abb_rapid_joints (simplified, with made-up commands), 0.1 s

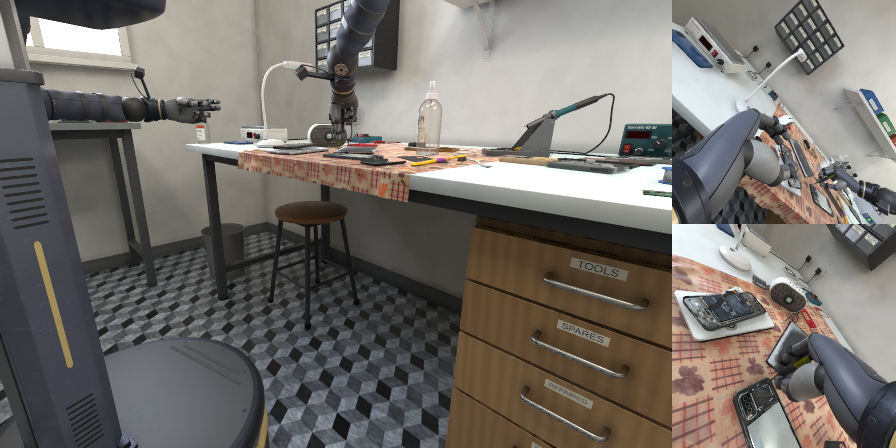R joints 89 41 -128 97 18 -23 85, 580 -160 816, 14 6 -99, 86 48 15, 3, tips 15 38 123, 24 56 125, 6 56 123, -10 43 56, -22 42 51. L joints -17 27 7 103 120 -36 -3, 470 230 905, 29 -96 0, -96 -29 0, 35, tips 15 -22 124, 24 -72 125, 6 -72 125, -10 -40 66, -22 -39 59. Torso joints 704. Base. Camera -283 -670 856, 82 49 -29, 52 -86 0
T_ROB_R: MoveAbsJ [88.7,41.3,-128.1,96.9,17.5,-22.9,84.8], v10, fine, tool0;
T_ROB_R: g_MoveTo 2.9;
T_ROB_R: Set_thumb [14.8,38.1,123.4];
T_ROB_R: Set_index [23.8,56.4,125.1];
T_ROB_R: Set_middle [5.6,55.5,123.5];
T_ROB_R: Set_ring [-10.0,42.5,55.8];
T_ROB_R: Set_little [-21.9,42.1,50.7];
T_ROB_L: MoveAbsJ [-16.6,26.7,6.8,103.1,120.2,-36.1,-3.4], v10, fine, tool0;
T_ROB_L: g_MoveTo 34.9;
T_ROB_L: Set_thumb [15.4,-22.1,124.1];
T_ROB_L: Set_index [23.6,-72.0,125.2];
T_ROB_L: Set_middle [6.0,-71.9,125.3];
T_ROB_L: Set_ring [-9.7,-39.9,65.7];
T_ROB_L: Set_little [-21.6,-38.5,59.3];
Set_torso [704.1];
Set_base [0.0,0.0,0.0];

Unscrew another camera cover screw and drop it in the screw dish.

T_ROB_R: MoveAbsJ [90.5,39.8,-132.8,91.8,18.0,-10.1,79.8], v300, fine, tool0;
T_ROB_R: g_MoveTo 0.0;
T_ROB_R: Set_thumb [17.1,54.1,116.8];
T_ROB_R: Set_index [21.7,46.9,121.3];
T_ROB_R: Set_middle [5.5,50.2,121.2];
T_ROB_R: Set_ring [-10.5,42.1,56.4];
T_ROB_R: Set_little [-21.2,41.3,51.4];
T_ROB_L: MoveAbsJ [-16.2,26.8,6.5,102.9,120.0,-36.0,-3.1], v20, fine, tool0;
T_ROB_L: g_MoveTo 34.6;
T_ROB_L: Set_thumb [15.6,-22.1,124.4];
T_ROB_L: Set_index [23.6,-71.5,125.2];
T_ROB_L: Set_middle [6.0,-72.0,125.3];
T_ROB_L: Set_ring [-9.8,-39.9,65.7];
T_ROB_L: Set_little [-21.4,-39.0,58.7];
